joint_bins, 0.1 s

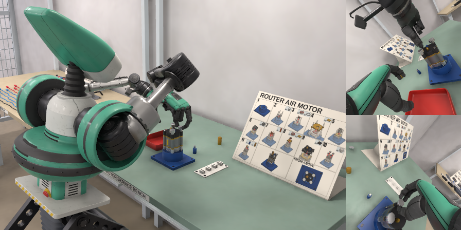R joints 129 0 -118 80 106 -103 145, 495 -16 157, 0 -1 -100, 21 -98 1, 17, tips 15 31 125, 24 63 125, 6 62 125, -10 43 56, -22 41 51. L joints 77 58 -66 93 116 -50 -47, 567 144 121, 15 -31 -94, -37 86 -34, 68, tips 15 -5 125, 24 -88 125, 6 -88 125, -10 -40 66, -22 -39 60. Torso joints 228. Base. Camera -512 -1039 722, 64 68 -34, 73 -68 1

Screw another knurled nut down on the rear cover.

132 140 130 148 111 144 102 59 128 126 128 128 130 128 128 130 128 128 128 128 128 128 128 128 128 128 127 128 128 128 181 128 128 128 128 128 128 128 128 128 128 128 128 128 128 128 129 128 128 128
